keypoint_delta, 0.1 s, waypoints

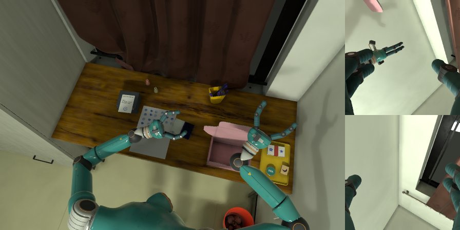R 364 919 426, 62 -43 66, -70 8 71, 119, tips 0 -69 146, 12 68 147, -12 68 147. L -10 1101 479, 94 -30 14, -28 -53 80, 83, tips 0 51 146, 12 -49 147, -12 -49 147. Base. Camera 2242, -4 90 43, 100 4 0

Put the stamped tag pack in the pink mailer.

R500505492518532485516491496t500501500i500500500m500500500 L503498495499520515499491510t500498500i500503500m500503500 B500500500
